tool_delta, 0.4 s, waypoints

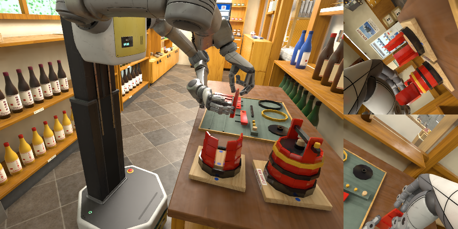R 270 240 750, -5 100 -1, 88 4 -47, 17, tips 16 34 134, 26 67 136, 7 67 136, -11 43 71. L 257 317 753, 88 0 -48, 48 0 88, 26, tips 15 -29 134, 26 -71 135, 7 -71 135, -12 -46 60. Base. Camera 1267, 2 43 90, 100 -4 0

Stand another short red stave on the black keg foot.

R499500509500500500483t502507500i500491500m500490500r500500500 L500500500500500500485t501484496i499509498m499508497r500500500 B500500500
